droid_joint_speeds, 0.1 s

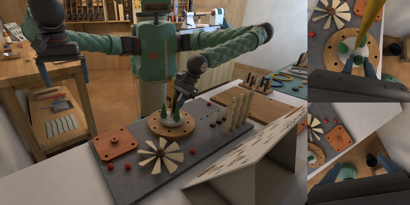R joints 116 58 -100 85 -77 104 -152, 817 -490 1070, 0 0 -100, 0 -100 0, 110. L joints 105 28 -104 102 100 -47 3, 790 -100 889, 19 -52 -83, -94 -35 1, 29. Torso joints 472. Camera 1395 -320 1287, -85 18 -50, 22 98 -2

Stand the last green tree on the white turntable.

[0.00, 0.00, 0.00, 0.01, 0.00, 0.00, 0.01, 0.00, 0.01, 0.00, 0.02, 0.00, 0.01, -0.02, 0.00, 1.00, 0.000]
